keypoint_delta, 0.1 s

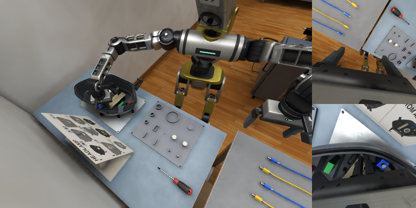R -358 746 500, 0 100 1, -98 0 -20, 8. L 340 470 206, 0 100 0, -95 0 32, 110. Base. Camera 836, -5 82 57, 100 7 0

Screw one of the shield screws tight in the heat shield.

R497500500493500489510500512 L500500500
